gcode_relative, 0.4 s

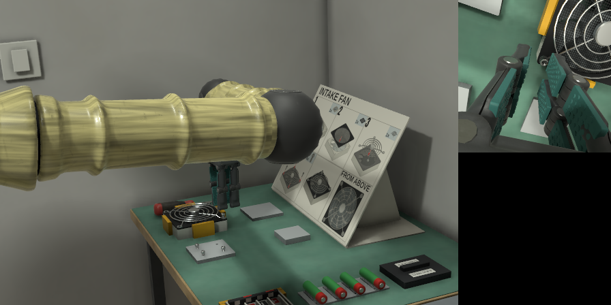R 773 115 79, 1 1 -100, 24 97 1, 20. Base. Camera -109 -1119 631, 57 78 -28, 80 -60 -6

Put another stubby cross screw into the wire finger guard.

G91 G1 X-34.1 Y-8.9 Z2.0 A-0.4 B0.2 C26.9 S20.2
